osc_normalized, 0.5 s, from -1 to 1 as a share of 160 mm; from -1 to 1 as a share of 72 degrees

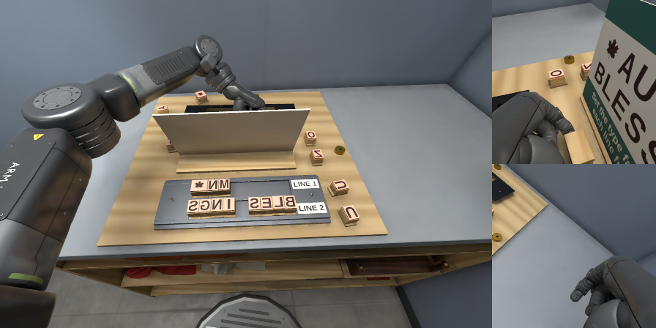R 388 -402 1106, 0 0 -100, 99 17 0, 25, tips 15 19 124, 15 75 125, 7 43 74, -10 40 66, -22 39 59. L 549 48 901, -51 -10 -86, -20 98 0, 14, tips 15 -26 124, 15 -67 125, 6 -45 63, -10 -42 57, -22 -41 51. Base. Head 7 42. Camera 149 8 1270, 62 9 -78, 12 -99 -2

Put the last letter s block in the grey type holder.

[0.000, 0.000, 0.000, 0.000, 0.000, 0.000, 0.47, 0.000, 0.000, 0.000, 0.000, 0.000, 0.000, 0.000, 0.000, 0.000, 0.000, 0.000, 0.000, 0.000, 0.000, 0.000, 0.004, 0.010, 0.065, 0.002, -0.009, 0.004, 1.00, 0.000, 0.000, 0.000, 0.000, 0.000, 0.000, 0.000, 0.000, 0.000, 0.000, 0.000, 0.000, 0.000, 0.000, 0.000, 0.000, 0.000, 0.000, 0.000, 0.000]
